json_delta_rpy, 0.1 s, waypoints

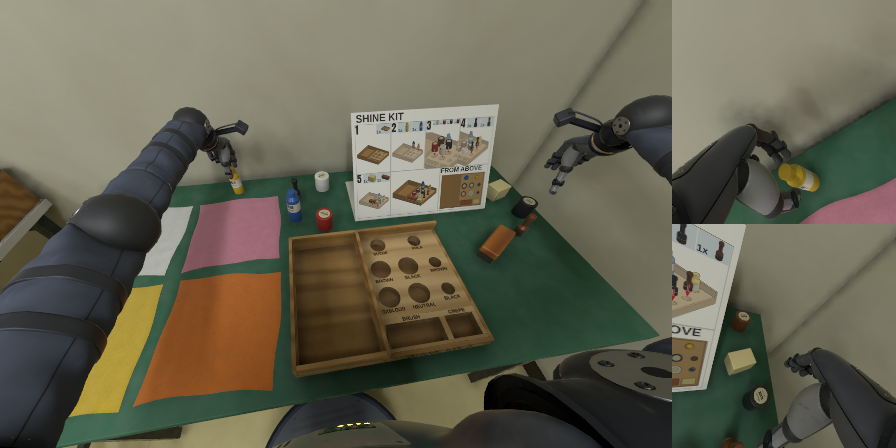R 500 -669 162, 0 0 -100, 77 -64 0, 96, tips 15 -12 123, 21 106 124, 4 106 125, -13 107 122, -28 104 102. L 811 176 94, 0 0 -100, -100 0 0, 41, tips 15 -19 124, 24 -75 125, 6 -74 125, -10 -40 66, -21 -39 59. Base. Head -12 49. Camera 127 -17 544, 65 -14 -75, -21 -98 0

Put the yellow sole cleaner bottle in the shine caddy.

{"right": {"position": {"x": 0.0, "y": 0.9, "z": 0.1}}, "left": {"position": {"x": 0.0, "y": 0.0, "z": 0.2}, "grip": 0.23, "thumb": {"thumb_x": 0.1, "thumb_y": -8.7, "thumb_z": 0.0}, "index": {"index_x": 0.0, "index_y": 11.4, "index_z": 0.0}, "middle": {"middle_x": 0.8, "middle_y": 11.2, "middle_z": 0.0}, "ring": {"ring_x": -0.1, "ring_y": 0.0, "ring_z": -1.3}, "little": {"little_x": -0.5, "little_y": -0.1, "little_z": 0.0}}, "head": {"pan": 0.2, "tilt": 0.0}}
